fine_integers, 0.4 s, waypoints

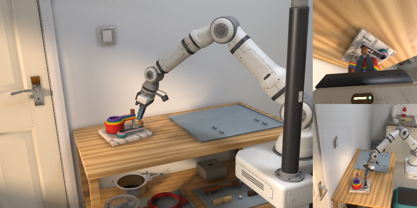R 572 451 97, 26 29 -92, -75 67 0, 8. Base. Camera -833 854 571, 91 -32 -27, -34 -94 -6
57225,45079,9717,-11304,25251,2350,832,0,0,0

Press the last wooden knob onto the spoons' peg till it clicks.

57247,45079,9283,-11313,25256,2353,904,-10,-2,2
